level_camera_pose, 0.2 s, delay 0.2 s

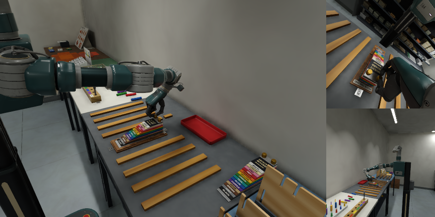R -39 513 865, -1 100 -1, -87 -1 -49, 4, tips 16 33 106, 18 59 109, 6 45 62, -10 43 56, -22 42 51. Base. Camera 598, 0 47 88, 100 0 0
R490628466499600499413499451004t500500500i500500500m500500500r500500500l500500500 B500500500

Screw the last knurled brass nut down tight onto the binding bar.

R490628466500600499410499456000t504514492i503483489m500499500r499499500
